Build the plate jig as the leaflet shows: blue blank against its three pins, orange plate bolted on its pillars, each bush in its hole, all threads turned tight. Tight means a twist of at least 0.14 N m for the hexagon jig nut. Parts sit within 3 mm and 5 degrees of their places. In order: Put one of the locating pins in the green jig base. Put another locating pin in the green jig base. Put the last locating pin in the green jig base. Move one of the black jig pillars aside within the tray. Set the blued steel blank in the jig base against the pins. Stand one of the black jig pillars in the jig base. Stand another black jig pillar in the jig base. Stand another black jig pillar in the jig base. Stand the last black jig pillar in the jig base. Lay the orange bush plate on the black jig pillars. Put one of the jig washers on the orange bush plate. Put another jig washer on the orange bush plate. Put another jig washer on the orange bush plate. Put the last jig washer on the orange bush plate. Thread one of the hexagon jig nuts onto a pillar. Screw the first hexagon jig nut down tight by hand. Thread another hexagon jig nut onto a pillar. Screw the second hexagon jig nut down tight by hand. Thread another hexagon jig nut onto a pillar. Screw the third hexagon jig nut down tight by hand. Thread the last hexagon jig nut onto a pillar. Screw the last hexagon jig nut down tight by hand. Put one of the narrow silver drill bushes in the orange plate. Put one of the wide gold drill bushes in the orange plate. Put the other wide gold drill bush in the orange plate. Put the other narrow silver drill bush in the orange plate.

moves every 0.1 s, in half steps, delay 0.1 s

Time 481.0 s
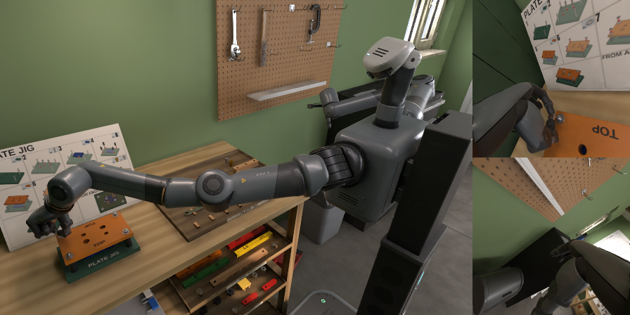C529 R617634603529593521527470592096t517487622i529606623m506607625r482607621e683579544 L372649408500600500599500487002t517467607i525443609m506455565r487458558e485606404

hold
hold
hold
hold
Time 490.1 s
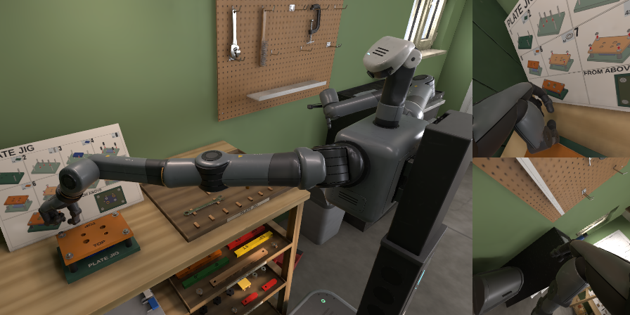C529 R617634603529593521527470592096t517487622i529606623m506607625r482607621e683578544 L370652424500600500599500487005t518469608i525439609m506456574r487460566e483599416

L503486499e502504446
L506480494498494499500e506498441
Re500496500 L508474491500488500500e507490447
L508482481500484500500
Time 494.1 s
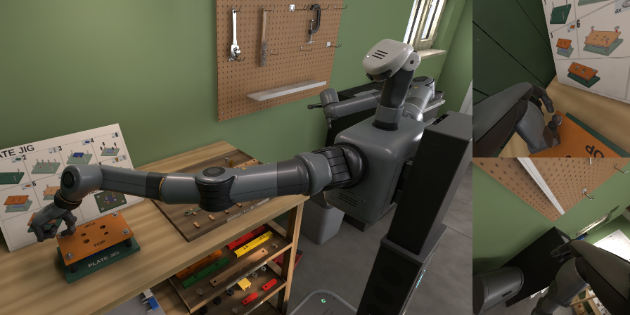C529 R617634603529593521527471592096t517487622i529606623m506607625r482607621e683580544 L373651408499600498598502521006t518470608i525439609m506456574r487460567e486599395

R505502503 L508498534
R507504504 L498498539500502500500t501501500
R506502502 L485502540
L479504524
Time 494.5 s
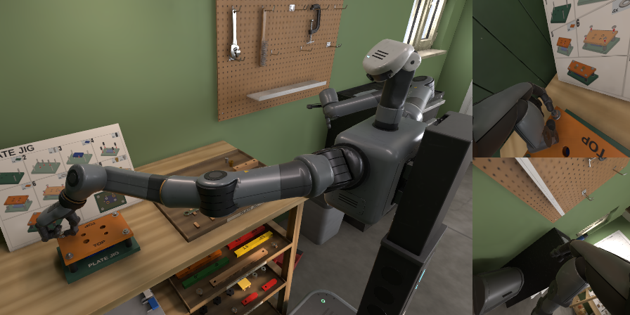C529 R617634603529593522527470592096t517487622i529606623m506607625r482607621e682579544 L374651410499600498597502522006t517468607i525436610m506456574r487460567e487599392

R502500501 L479502503
L483500482500500500500
R498498499 L494498469
R497498498 L504498465
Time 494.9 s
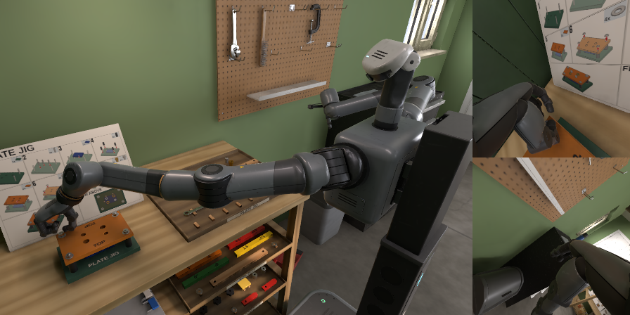C529 R618634603529593521527471592096t517487622i529606623m506607625r482607621e683579543 L370651413499600498598501521005t518469607i525439609m506456574r487460567e484601403

L513498463t497499500
R496498495 L522498464t496499500e517478435
R496496495 L525498473t496498500
R496496495 L521500497500498500500t496498500
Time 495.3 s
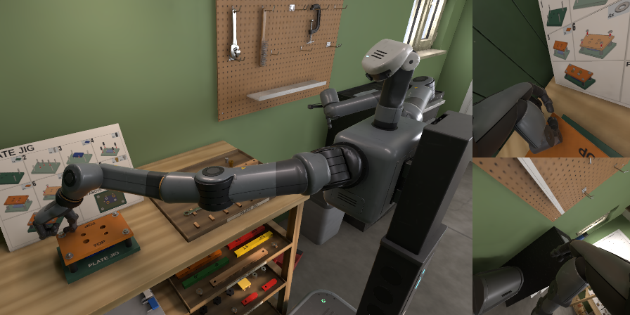C529 R618634604529593521527471592096t517487622i529606623m506607625r482607621e683579543 L372651410499600497598502521006t519470608i525439609m506456574r487460567e486599396

R500500500 L508500527t499499500
R506504506 L496500543
R508502506 L483502544503502499500t501500500
R506502502 L479504534501504498500
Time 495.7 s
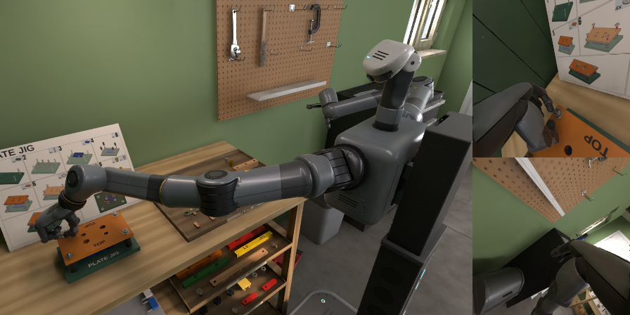C529 R616634603529593522527470592096t517487622i529606623m506607625r482607621e682580544 L374651409498600497597502523006t517468608i525436610m506456574r487460567e487598392

R504502501 L479500506
R501500498 L483500482
R497498498 L493500467
R494498498 L504500462
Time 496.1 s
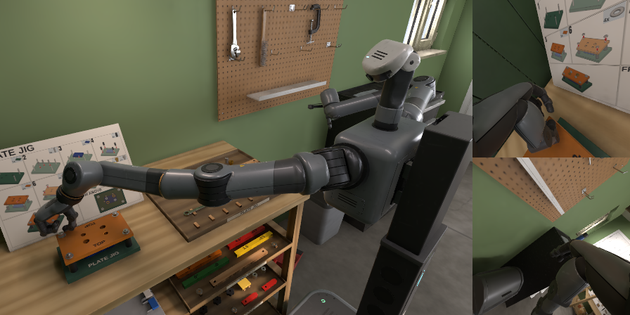C529 R618634603529593521527471592096t517487622i529606623m506607625r482607621e683579543 L370651414499600498598501521005t518469608i525439609m506456574r487460567e484601404

L513498463499498502500t497500500
R498496496 L520498463t496500500
R497494493 L516498465
R496496495 L508500481t496498499
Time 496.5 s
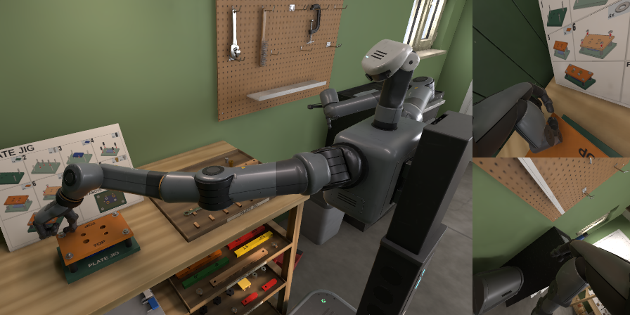C529 R618634604529593521527471592096t517487622i529606623m506607625r482607621e683580543 L372651410499600497598502521006t519470608i525439609m506456574r487460567e486599396

R499500502 L501502503t499499499
R506504506 L500500514
R508502503 L500498514t501500500
R507500497 L501498506
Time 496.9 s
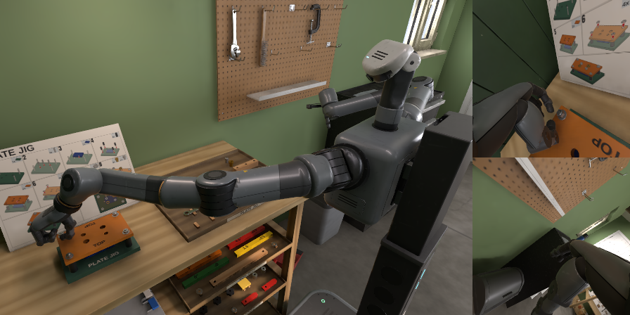C529 R616634603529593521527470592096t517487622i529606623m506607625r482607621e682580544 L373651406499600498598502522005t517469607i525439609m506456574r487460567e487599392

hold
hold
R497500501 L498500499
L503500502
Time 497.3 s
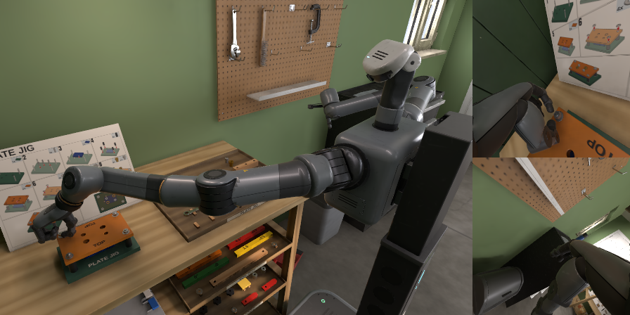C529 R618634603529593521527470592096t517487622i529606623m506607625r482607621e683579543 L373651407499600498598502522005t517469607i525439609m506456574r487460567e487599393

R497500501 L512500511
L512500518
L504500527i500501500
L493502532
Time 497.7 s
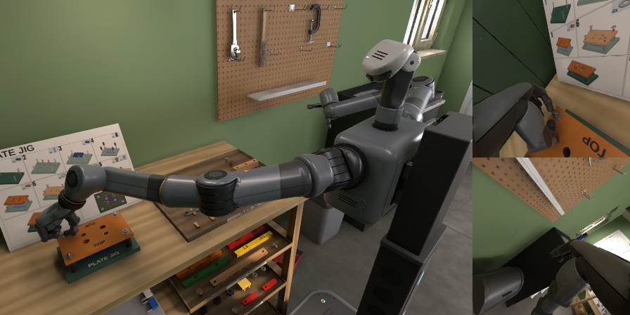C529 R617634603529593521527470592096t517487622i529606623m506607625r482607621e683579544 L375651409498600498598502522006t517469607i525436610m506456574r487460567e487598391

L483504525i500503499
L478502507
L479500491
L488500478500500500500
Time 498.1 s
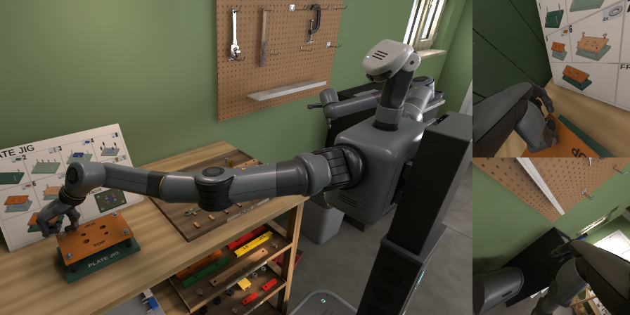C529 R617634603529593521527471592096t517487622i529606623m506607625r482607621e683579544 L372651414499600498598502521005t517469607i525439609m506456574r487460567e485600399

L498498470
L506498466
R498498496 L516498462t497497499
R496496495 L523498470
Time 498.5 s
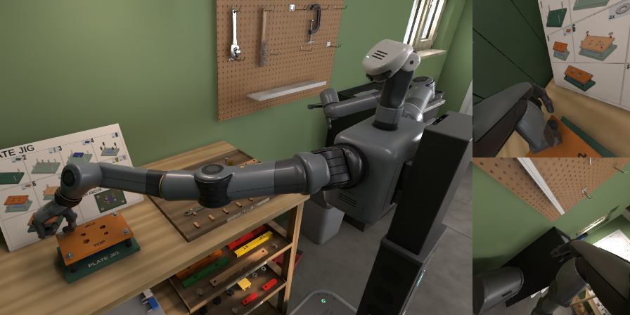C529 R618634604529593521527471592096t517487622i529606623m506607625r482607621e683579543 L371651412499600498598501521008t521472608i525439609m506456574r487460567e485601401

L522500496t497496499
L513500523t499499500
R504504505 L503500538
R507502504 L491500542t501501500
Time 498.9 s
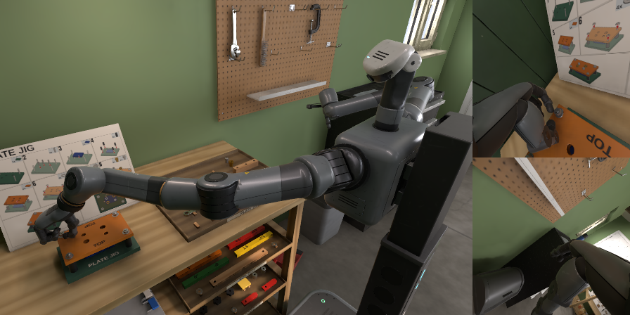C529 R616634603529593522527470592096t517487622i529606623m506607625r482607621e682580544 L375651407499600498597502522004t517468607i525439609m506456574r487460567e488598390

R506500502 L481504540
R506502502 L477502516
R503502499 L480500494
R497498498 L489500473
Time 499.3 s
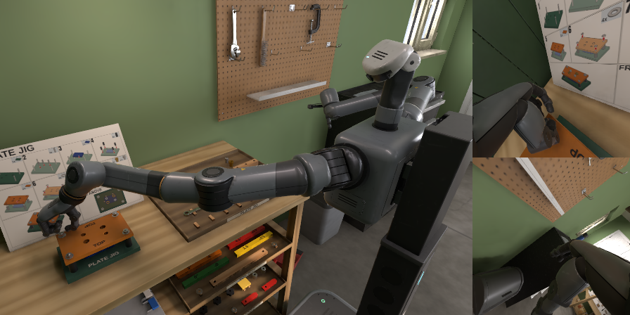C529 R618634603529593521527471592096t517487622i529606623m506607625r482607621e683579543 L371651415499600498598501522005t517469607i525439609m506456574r487460567e485601400

R494498498 L499500461
L508498462
R497498498 L518498462
L524498468t496500500
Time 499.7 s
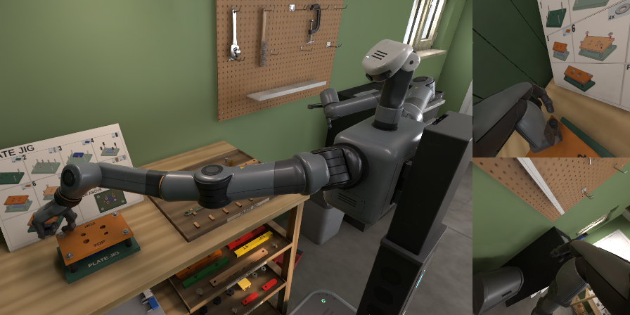C529 R618634604529593521527471592096t517487622i529606623m506607625r482607621e683580543 L370651412499600498598502520005t523469607i525439609m506456574r487460567e485601401

R497494493 L523498479t495499500
L516500513t497499500
R502502504 L502500537t499499500
R508504506 L490500544
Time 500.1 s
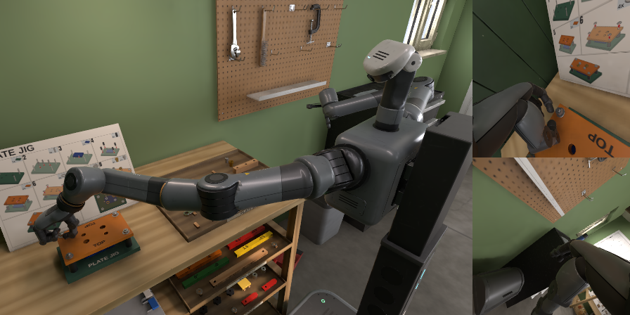C529 R616633602529593522527470592096t517487622i529606623m506607625r482607621e682580544 L375651407499600498598502522005t517469608i525439609m506456574r487460567e488599390

R508502503 L480502544
R506502502 L478502522
L481500497
R499500497 L489500476
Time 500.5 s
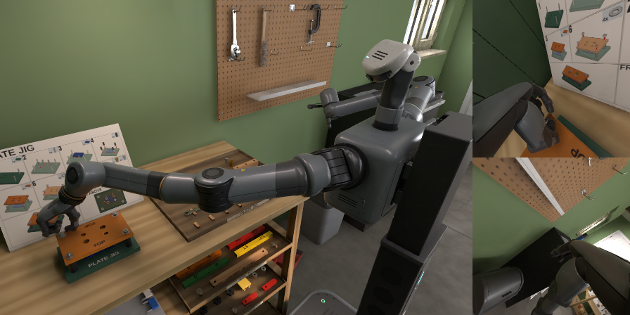C529 R618634603529593521527470592096t517487622i529606623m506607625r482607621e683579543 L371651415499600498598501522005t517469608i525439609m506456574r487460567e485601400

R495498497 L498500463
R496498499 L507498461
R496498499 L518498462e512486438
R495498497 L524498468t494500500e517478435
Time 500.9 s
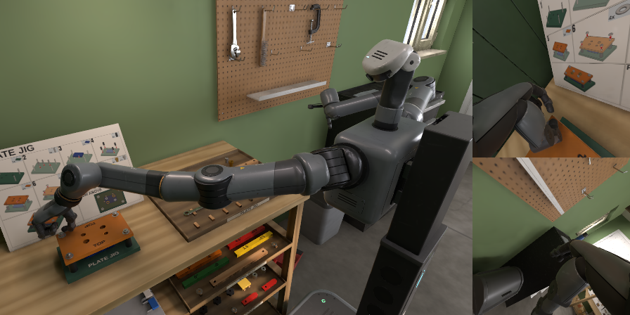C529 R618634604529593521527471592096t517487622i529606623m506607625r482607621e683579543 L370651412499600498598502520005t522469608i525439609m506456574r487460567e485602401

R497496493 L524498478t493500500
L516500508t498499500
R502500501 L503502536
R506504506 L490502544t501500500
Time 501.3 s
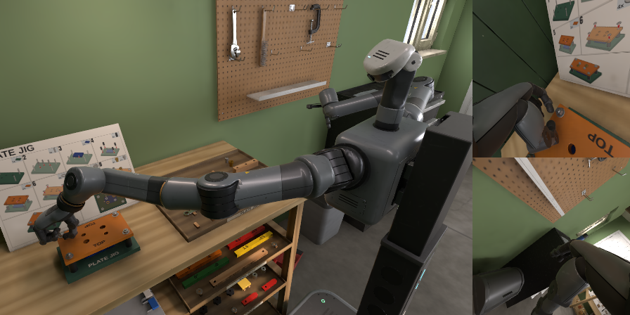C529 R616633602529593522527470592096t517487622i529606623m506607625r482607621e682580544 L375651407499600498598502522005t516469608i525439609m506456574r487460567e488598390

R508502503 L480502544
R508502503 L478502529
L480500501500502500500
R499500497 L489500476
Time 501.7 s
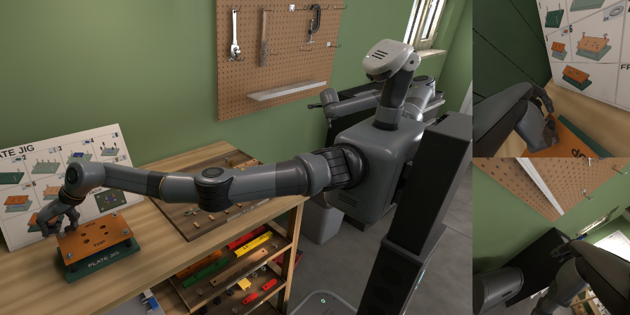C529 R618634603529593521527470592096t517487622i529606623m506607625r482607621e683579543 L371651415499600498598501522005t517469608i525439609m506456574r487460567e485601400

R495498497 L499500461
R494498498 L508498460499498502500
R496498499 L517498461
R495496497 L519498465t497499499
